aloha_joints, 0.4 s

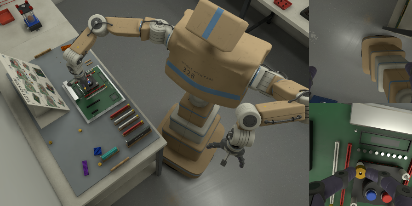R joints 98 70 -126 69 -63 12 -166, 325 -610 83, 0 0 -100, -23 -97 0, 11, tips 0 -14 146, 0 14 146. L joints 143 28 -124 105 -73 42 -110, 369 254 360, 0 0 -100, 0 -100 0, 126, tips 0 75 146, 0 -74 147. Torso joints 558. Base. Camera 773 171 1388, -39 -25 -88, -53 85 0
[2.496, 0.487, -2.168, 1.837, -1.272, 0.727, -1.927, 1.00, 0.000, 0.075, 0.146, 0.000, -0.074, 0.147, 1.711, 1.228, -2.201, 1.199, -1.101, 0.215, -2.904, 0.09, 0.000, -0.014, 0.146, 0.000, 0.014, 0.146, 0.558, 0.000, 0.000, 0.000]

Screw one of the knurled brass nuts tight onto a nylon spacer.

[2.496, 0.489, -2.168, 1.838, -1.272, 0.727, -1.926, 1.00, 0.000, 0.075, 0.146, 0.000, -0.074, 0.147, 1.634, 1.244, -2.068, 1.184, -1.157, 0.177, -2.282, 0.00, 0.000, 0.006, 0.137, 0.000, -0.010, 0.134, 0.558, 0.000, 0.000, 0.000]
